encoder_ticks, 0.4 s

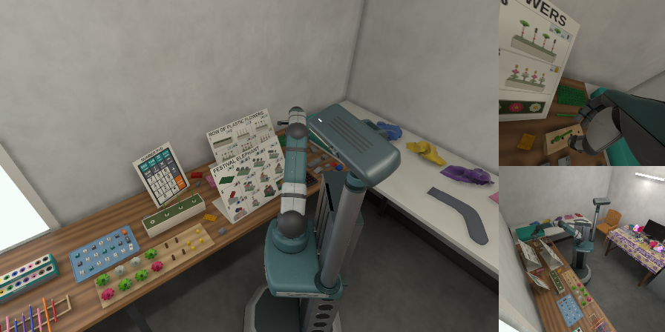R joints 94 50 64 34 0, 19 -717 169, 1 9 -100, -8 -99 -9, 26, tips 15 26 124, 24 67 125, 6 67 125. Torso joints 625. Base. Camera 151 690 1192, 6 -75 -66, -100 -6 -3
3123,2615,2781,2430,2047,26,15,26,124,24,67,125,6,67,125,625,0,0,2048

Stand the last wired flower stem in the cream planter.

3124,2664,2801,2363,2046,26,15,25,124,24,67,125,6,68,125,625,0,0,2048
